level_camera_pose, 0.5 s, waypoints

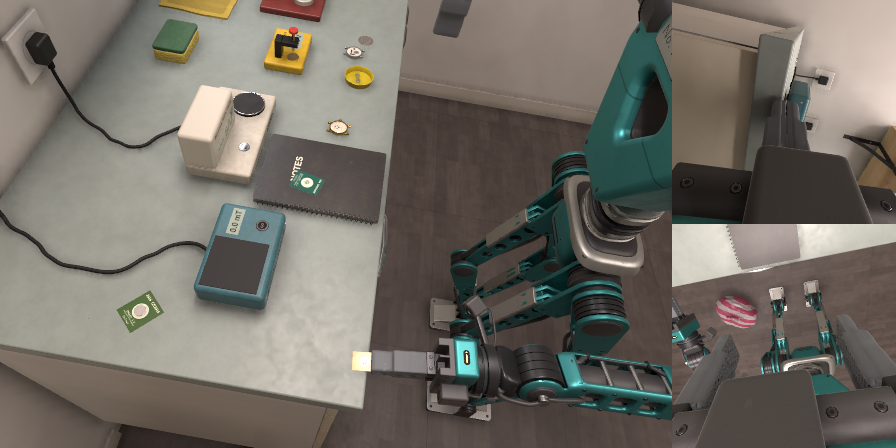R 160 291 512, 0 100 0, 15 0 99, 94. L 119 622 184, -99 12 8, -12 -99 0, 0. Camera 626, 8 83 55, 100 -9 0
R540573378500600500515500599094 L530655296401512508488401500000

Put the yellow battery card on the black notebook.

L527646299406535507466406502000
